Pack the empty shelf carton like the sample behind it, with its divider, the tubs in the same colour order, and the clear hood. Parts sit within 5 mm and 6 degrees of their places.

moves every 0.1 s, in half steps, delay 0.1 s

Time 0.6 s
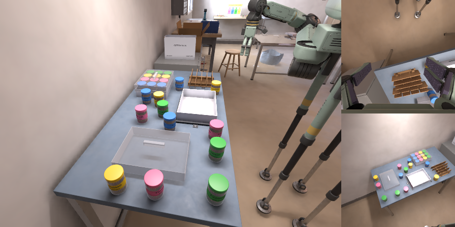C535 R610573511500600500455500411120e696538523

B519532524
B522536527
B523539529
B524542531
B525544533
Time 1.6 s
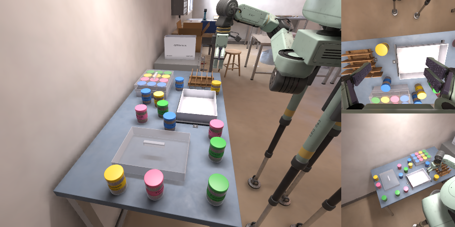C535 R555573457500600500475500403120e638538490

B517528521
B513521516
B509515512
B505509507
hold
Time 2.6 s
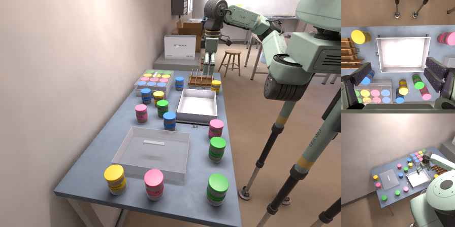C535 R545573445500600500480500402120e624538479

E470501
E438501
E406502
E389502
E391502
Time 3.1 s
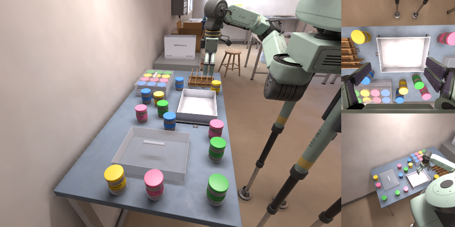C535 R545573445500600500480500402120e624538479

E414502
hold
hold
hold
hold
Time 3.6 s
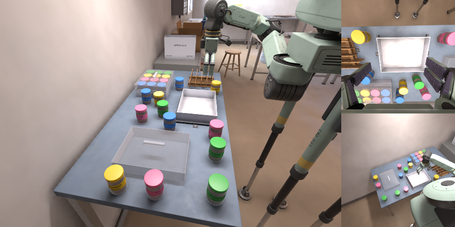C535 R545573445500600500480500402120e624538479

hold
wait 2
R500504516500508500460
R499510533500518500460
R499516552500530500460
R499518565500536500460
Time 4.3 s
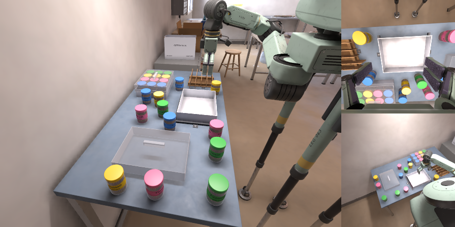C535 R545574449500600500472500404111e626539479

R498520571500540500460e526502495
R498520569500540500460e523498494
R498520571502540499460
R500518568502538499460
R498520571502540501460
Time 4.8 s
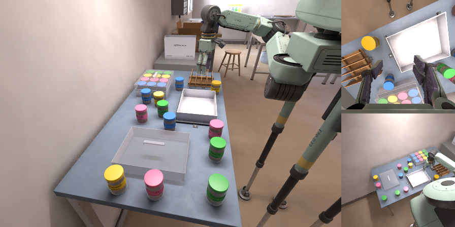C535 R544579467501600500440500420066e631540478

R498520569501540502460
R498520569500540500466
R498518569502538499500
R497518567502538499500
R498520569502538501500e498496499
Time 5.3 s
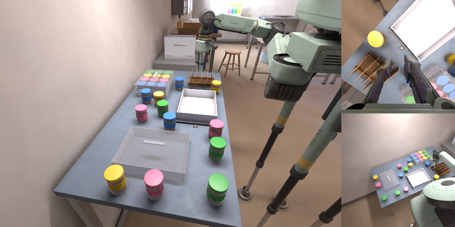C535 R544584485500600500416500446021e632541479

R498520569501538502500
R500520570500540500500
R498520569500540500500
R498520569502540499500
R497520567502538499500
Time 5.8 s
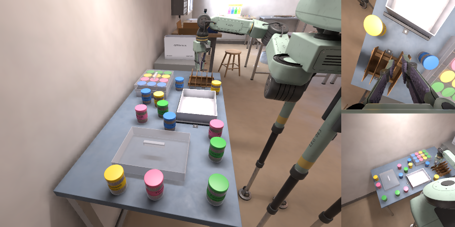C535 R544589503500600499402500478019e629542480

R500520568502538499500
R499518565502536501500
R498516563502536501500
R498514548502528501500
R498510532500518500500
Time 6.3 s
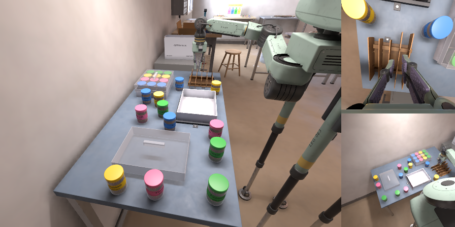C535 R543594520500600500401500512018e624544482

R500504516500510500500
R500502508
hold
hold
hold
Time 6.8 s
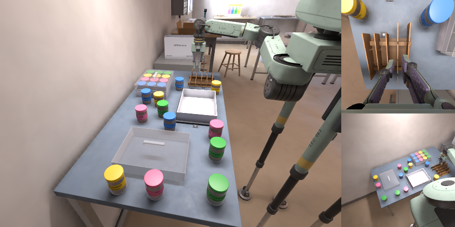C535 R543595523500600500402500518018e623545482

R502512506
R501528512
R501550518
R501562520
R502564514
R502556506
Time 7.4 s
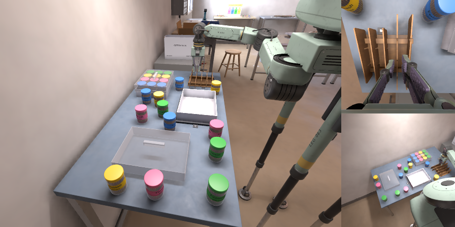C535 R544606527500600500402500518019e623551484

R500542500
R500528500
R500514500
R500506500
hold
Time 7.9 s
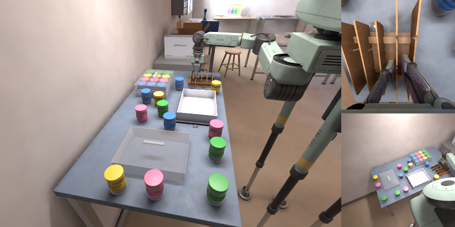C535 R544614527500600500402500518018e623554485

R500500500500500500482
R500500500
hold
hold
hold
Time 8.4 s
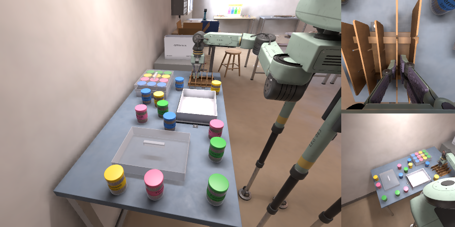C535 R544614527500600500402500518003e623554485

hold
hold
hold
hold
hold
R498482501
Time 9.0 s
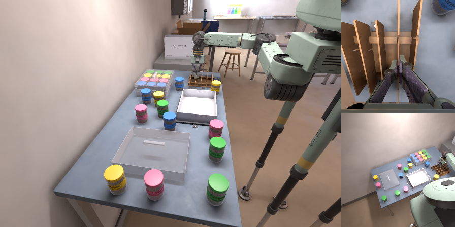C535 R544614527500600500402501518002e623554485

R498460501
R498426501
R498402499
R496400486
R494418469
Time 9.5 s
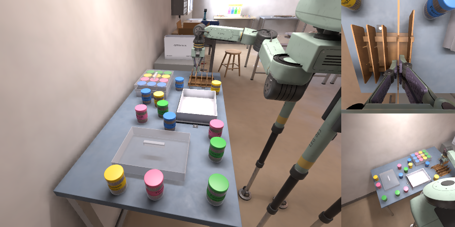C535 R544598527500600500402500518002e622546483

R489452437
R484482409
R480498387
R479502383e515478488
R478504380
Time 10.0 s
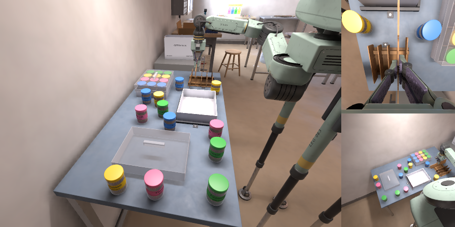C535 R539590503500600501402500518002e626539480

R479502382e500498500
R479502383e492516508
R480502385e483508507
R478502386
R477502384e465502507
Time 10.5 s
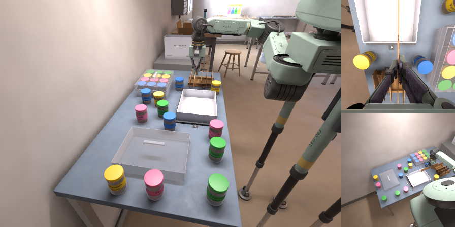C535 R534590476500600501402500518002e623538480

R479504382e456514512
R480504387e451508509
R482502401e452490500
R484500417e458484497
R488500441e465496499
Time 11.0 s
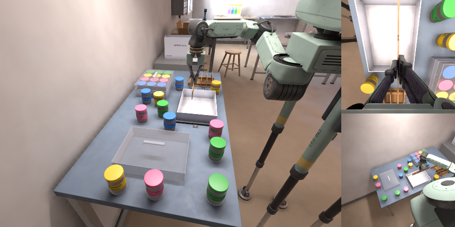C535 R529591448500600500402500518002e612537481

R492500463e474512505
R497502480e481520507
R497500490e486520508
Re491514505
hold
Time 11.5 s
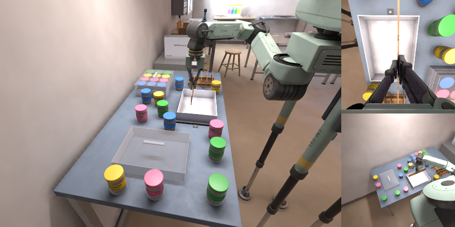C535 R528591441500600500402500518002e607541482

hold
R500500500
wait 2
R501514502
R501528502
R501538502
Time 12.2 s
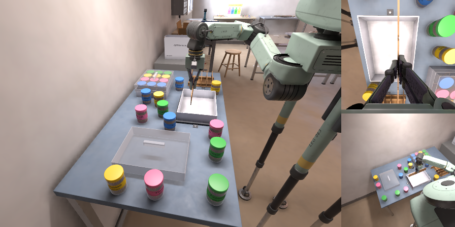C535 R528593441500600500402500518002e607542483

R500542500
R501542502
R500540500
R500542500
R502546499
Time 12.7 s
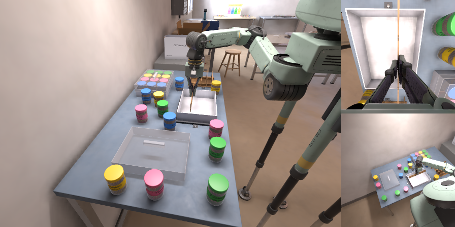C535 R528603441500600500402500518002e607547484

R500546500
R500544500
R500536500
R500524500
R500514500
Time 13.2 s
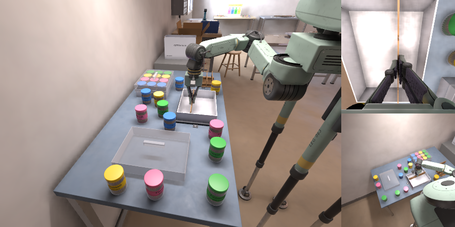C535 R528614441500600500402500518002e607552485

hold
hold
R500504500500500500512
hold
hold
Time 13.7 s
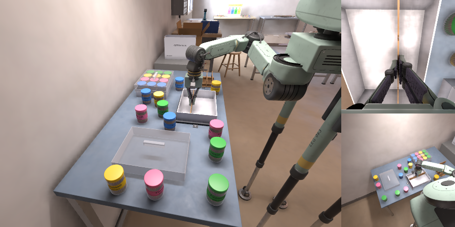C535 R528615441500600500402500518011e607552485

hold
hold
hold
hold
hold
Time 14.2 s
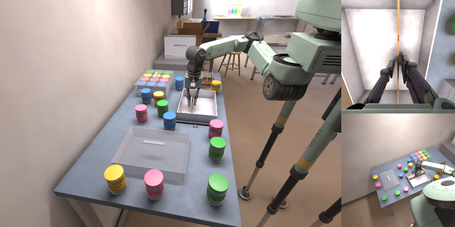C535 R528615441500600500402500518018e607552485

hold
hold
hold
R500484500
R500466500
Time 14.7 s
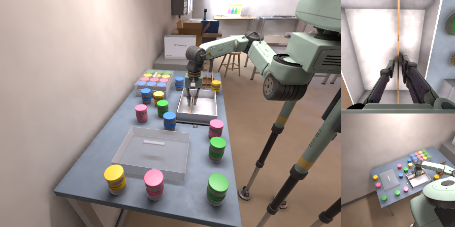C535 R528615441500600500402500518018e607552485

R500436500
R502416506
R502416524
R503434549
R505464579
